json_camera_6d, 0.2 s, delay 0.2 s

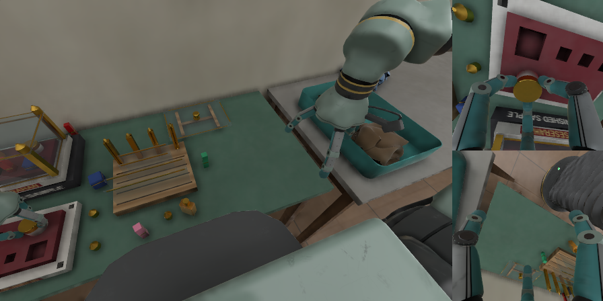R 224 -16 468, 0 62 78, -94 27 -21, 142, tips 0 -82 147, 71 41 147, -71 41 147. L -545 204 541, 0 63 78, -47 69 -55, 41, tips 0 28 146, 24 -14 146, -25 -15 146. Base. Camera 632, 0 -62 -79
{"right": {"position": [0.224, -0.016, 0.468], "rotation": [0.343, 0.737, -0.582, -0.939, 0.269, -0.214], "gripper": 0.142, "thumb": [0.000, -0.082, 0.147], "index": [0.071, 0.041, 0.147], "middle": [-0.071, 0.041, 0.147]}, "left": {"position": [-0.545, 0.204, 0.541], "rotation": [0.882, 0.366, -0.297, -0.472, 0.687, -0.553], "gripper": 0.041, "thumb": [0.000, 0.028, 0.146], "index": [0.024, -0.014, 0.146], "middle": [-0.025, -0.015, 0.146]}, "base": [0.000, 0.000, 0.000]}

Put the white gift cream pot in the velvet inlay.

{"right": {"position": [0.224, -0.016, 0.468], "rotation": [0.343, 0.738, -0.581, -0.939, 0.269, -0.214], "gripper": 0.142, "thumb": [0.000, -0.082, 0.147], "index": [0.071, 0.041, 0.147], "middle": [-0.071, 0.041, 0.147]}, "left": {"position": [-0.546, 0.209, 0.547], "rotation": [0.882, 0.367, -0.297, -0.472, 0.687, -0.552], "gripper": 0.027, "thumb": [0.000, 0.024, 0.145], "index": [0.019, -0.012, 0.145], "middle": [-0.019, -0.012, 0.145]}, "base": [0.000, 0.000, 0.000]}
